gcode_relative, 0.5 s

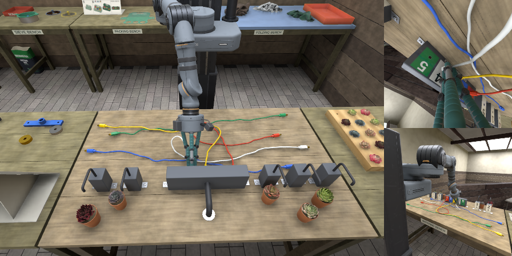R 646 -55 53, 60 0 -80, -80 -1 -60, 13. Base. Camera 1082 -66 719, -69 2 -72, 3 100 0

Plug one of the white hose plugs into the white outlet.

G91 G1 X0.0 Y0.0 Z0.0 A0.0 B0.0 C0.0 S27.8
